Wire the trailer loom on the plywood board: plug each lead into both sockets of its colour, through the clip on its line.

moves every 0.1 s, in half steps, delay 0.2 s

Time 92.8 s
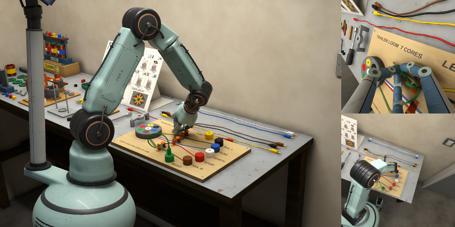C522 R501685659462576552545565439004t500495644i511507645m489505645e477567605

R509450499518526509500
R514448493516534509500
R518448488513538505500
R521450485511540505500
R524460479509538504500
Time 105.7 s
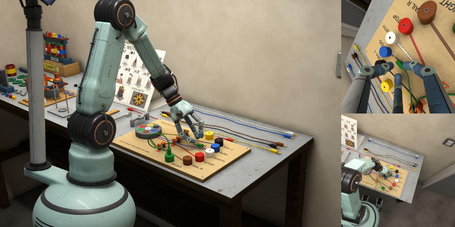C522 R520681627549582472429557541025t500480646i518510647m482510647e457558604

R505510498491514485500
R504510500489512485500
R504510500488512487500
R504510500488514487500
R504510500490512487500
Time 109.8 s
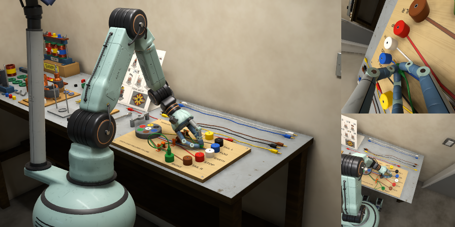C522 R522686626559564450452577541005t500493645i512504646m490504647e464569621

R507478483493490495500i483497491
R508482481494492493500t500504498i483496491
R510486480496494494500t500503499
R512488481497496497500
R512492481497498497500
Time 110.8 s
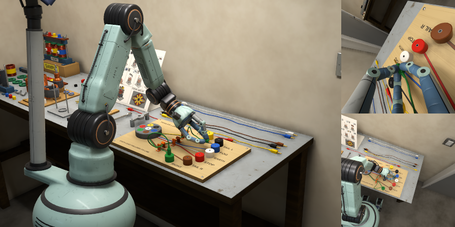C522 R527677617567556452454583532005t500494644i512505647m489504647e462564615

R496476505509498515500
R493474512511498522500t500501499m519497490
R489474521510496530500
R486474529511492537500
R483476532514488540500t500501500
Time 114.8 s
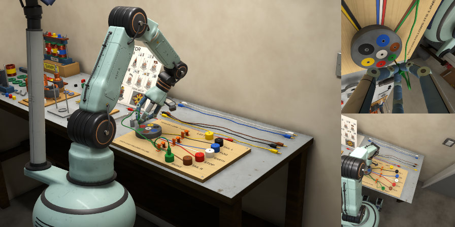C522 R465674660440578480432438460005t500493645i512505646m490505647e465568619

hold
R500504500501500498500
R501508503502500496500
R501508503
R500510500
R500512500
R500512500
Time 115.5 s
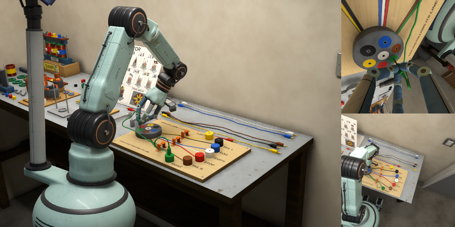C522 R465676660442579481431439460005t500493645i512505646m490505647e465568619

R500510500
R500510500i481496490
R500512500
R500514500
R500512500
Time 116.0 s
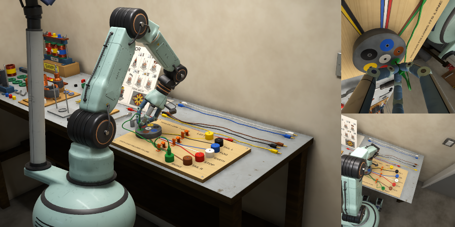C522 R465678661441579481431439460005t500493645i512505646m490505647e466569621

hold
hold
R498504499501500498500i483494491m518494490
R500500500i491498496m509498496
R500496500500500496500i500501500m500501500
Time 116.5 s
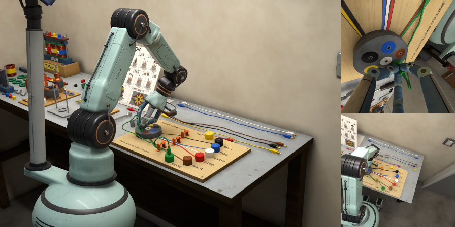C522 R465680661441579481431439460006t500493645i512506646m489506647e466570621

R498488499503502486500t500498500i502502500m498502500
R494482498507502477500t500495500i503503500m497503500
R491478496509502467500t500491501i505504500m495504500
R491478496509502461500t500491502i505504500m495503500
R490480498511502457500i502502500m497502500
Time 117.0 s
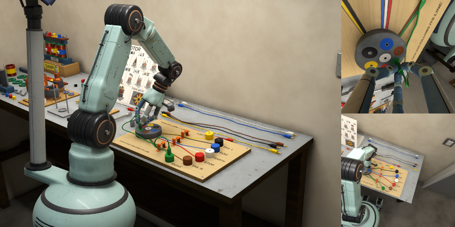C522 R465677660452586484424450459012t500490645i515507646m487507647e462565617

R491486496510502459500t500496501i499500500
R491490496510502465500
R493494497507500473500
R496496500504500484500
R499498502
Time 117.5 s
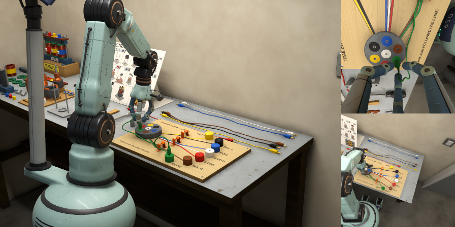C522 R463674659486599494411485457022t500481647i517510647m483510647e449556602

hold
R503502499500500500500
hold
Rt500505500i496498500m505497500
R498502499
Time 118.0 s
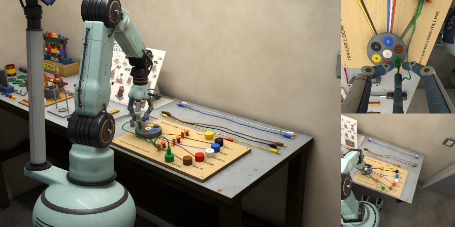C522 R463674659491599495410490457022t500481647i516509647m483510647e447555600

R499504497t500505500i496498500m505497500
Rt500505500i496497500m505497500
R500502500t500505500i496497500m505497500
Rt500505500i496497500m505497500
R500504500t500505500i495497500m506497499
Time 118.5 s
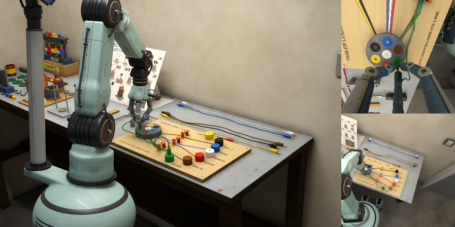C522 R463674659491599495410490457010t500488647i512507647m489506647e447555600

R500506500t500500499i495498500m504498499
R500510500t500502499i498499499
R500514500t500506497i492496495m509494495
R500516500t500511495i488493492m514492492
R500518500t500513494i485492491m516490490
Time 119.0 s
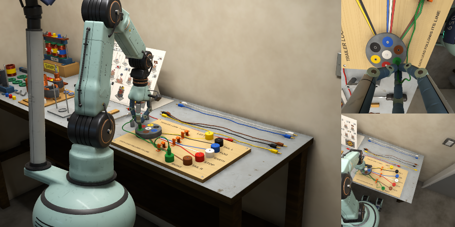C522 R463675659491599495410490457003t500491647i509505647m492505647e447555600

R501520498t500512494
R501516498
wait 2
R500504500t500509495i487493492m513491491
R500494500t500501498i495498496m504497496
R498484499t500491500i505503499m494503499
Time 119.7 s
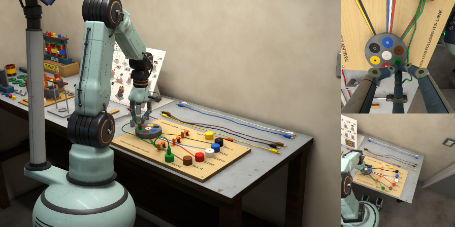C522 R463676659490599496410489457002t500492646i509505647m493505647e448555601

R499474497t500488500i509505499m490505499
R494458493t500488501i510506501m489506501
R487448488t500494501i507504501m493504501
R479436478500502500500i502502501m496502501
R477428471498504499500m499501500
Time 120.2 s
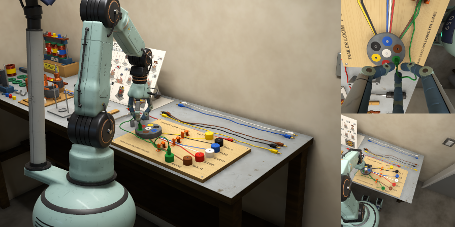C522 R463671659491599495410490457019t500481646i515508646m485508646e446554597

R499428471500510496500
R532436474499520493500
R576448479496532488500m501500500
R611458487494544483500
R630472488493548480500
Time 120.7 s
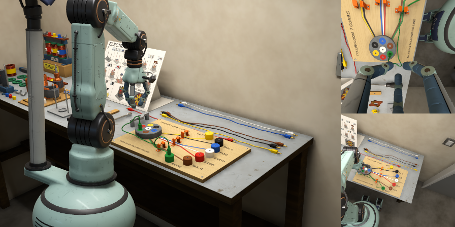C522 R465651651495600496406494468025t500479647i517510647m482510647e439551580

R639480487491548479500
R639490487489546480500
R640502490488546482500
R642514491488544482500
R645522490486542481500
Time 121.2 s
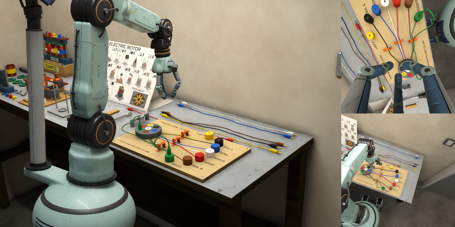C522 R497644648507599489401508507025t500479647i517510647m483510647e444552589

R643524489486538481500
R642526491489536480500
R638532489489536478500
R631536491489532478500
R624544492491528479500
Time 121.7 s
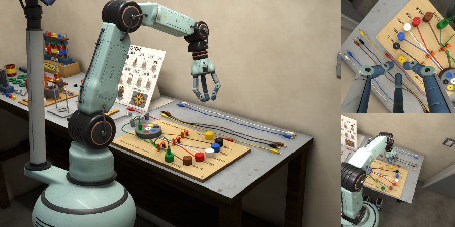C522 R536649645515595473413526542025t500479647i517510647m483510647e465562607

R617550494493526480500
R609554492493526480500
R604558493493524480500
R603560492494522478500
R600560493496520477500
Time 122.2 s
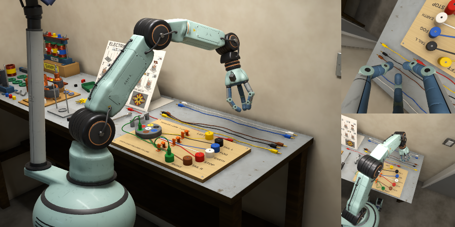C522 R571661642522589459436545562025t500479647i517510647m483510647e491585620

R582558490499514480500
R564560487500510485500
R541554484500506489500
R524548484
R513534488499500497500
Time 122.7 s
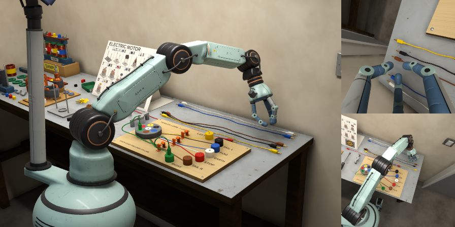C522 R594677639529583453454555570025t500479647i517510647m483510647e504605623

R507522494
R501510498
hold
R500502500
hold
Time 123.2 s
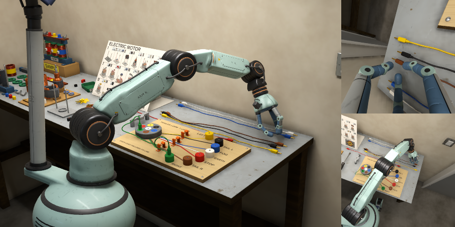C522 R596683636530583452455556570025t500479647i517510647m483510647e506608622

hold
hold
R504508495
R510518491
R511524489502500501500
R507524492
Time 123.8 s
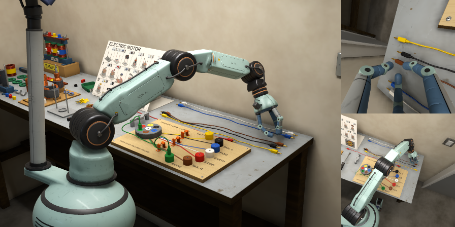C522 R597684636530583453455556570025t500479647i517510647m483510647e507609622

R504518495
R502512501
R506506507
R512502513
R517500518
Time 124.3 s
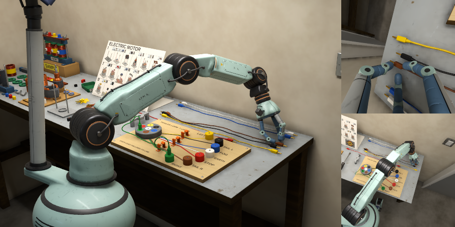C522 R598689635530583453455556570025t500479647i517510647m483510647e508612622

R517502518
R514500514
R509500510
R505500504
R502496501
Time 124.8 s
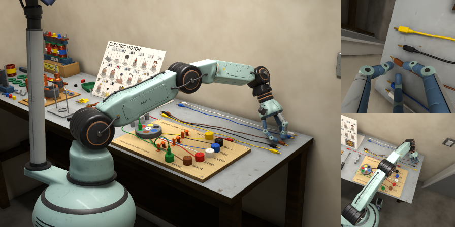C522 R602689639530583453455555570025t500479647i517510647m483510647e511622624

R502488501
R500482500499498497500
R491484501489484491500
R481490503482468486500
R481494505484466487500
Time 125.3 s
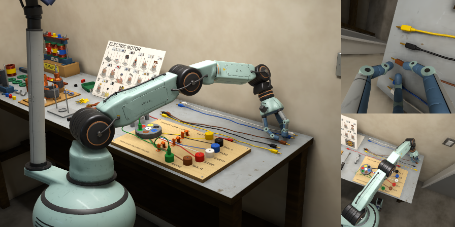C522 R603687639532582453455557568025t500479647i517510647m483510647e509617624

R484498502489472491500
R493500501495484496500
R497500501
hold
R500500500500500500500
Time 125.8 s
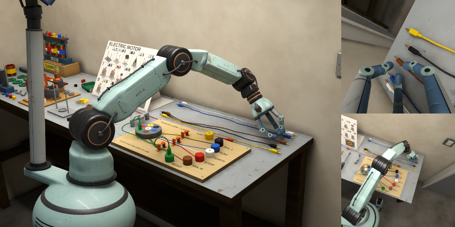C522 R600685640550573454446568550025t500479647i517510647m483510647e502604625

R501500498
R503502497
R505506493500502500500
R505508493
R505506493500502500500
R505506493500502500500
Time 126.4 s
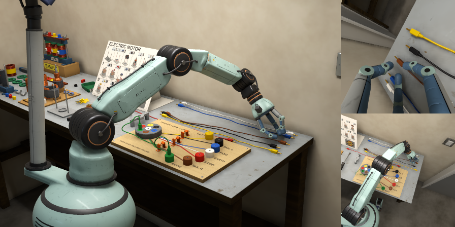C522 R600686639550573454447568550025t500479647i517510647m483510647e503604624

R507506492500502500500
R507506492500502500500
R506506491
R505506493500502500500
R505506493
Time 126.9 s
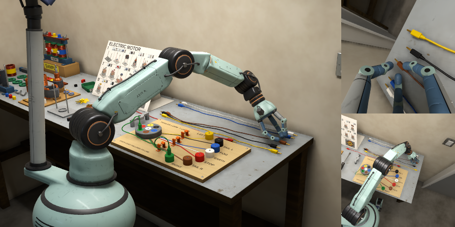C522 R602688637549573453448568551025t500479647i517510647m483510647e504606624

R505508493500502500500
R503508497
R500508500
R500508500
R500508500
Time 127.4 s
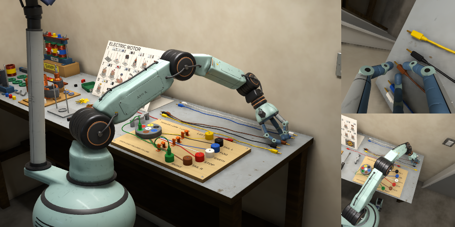C522 R603690635548573452448568552025t500479647i517510647m483510647e505608623

R500506500
R500508500
R500500500
Rm499501500
hold
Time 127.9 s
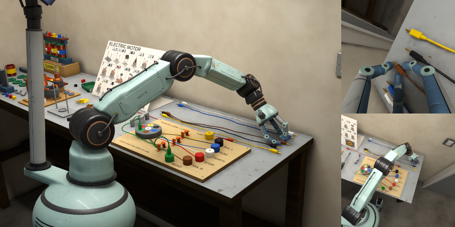C522 R603691635548573452448568552023t500479647i517509646m483509646e505609624

Ri501501500
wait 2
R500502500t500506499i497498500m504498500
R500504500
R500504500i496498500
R500506500t500505500i496499500m504498500
Ri496499500m504499500
